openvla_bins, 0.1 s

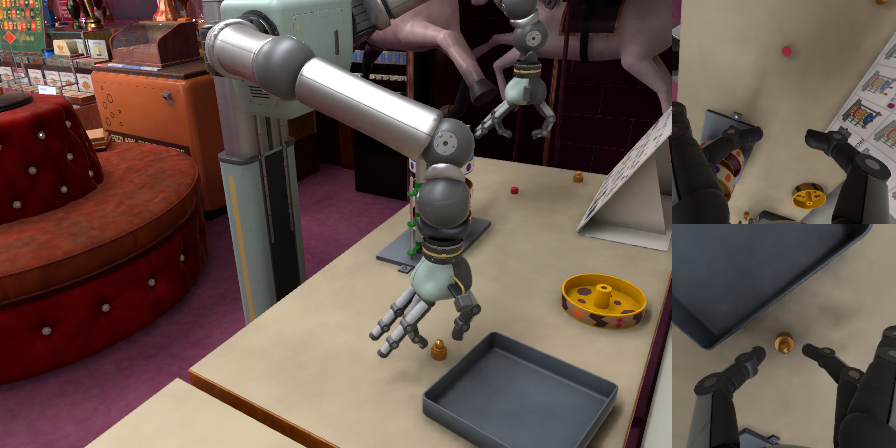R 166 178 864, 6 90 43, -97 16 -21, 42, tips 0 -31 145, 23 103 129, 0 29 146, -23 101 130. L 450 -210 1311, 6 90 43, 96 6 -26, 43, tips 0 31 129, 23 -102 129, 0 -30 131, -23 -103 129. Base. Camera 1385, -6 -90 -43

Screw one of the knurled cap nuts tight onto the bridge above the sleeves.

128 132 129 128 128 128 85 128 128 128 128 128 128 128 128 128 128 128 128 128 128 128 128 128 128 88 128 128 128 128 128 128 128 128 128 128 128 128 128 128 128
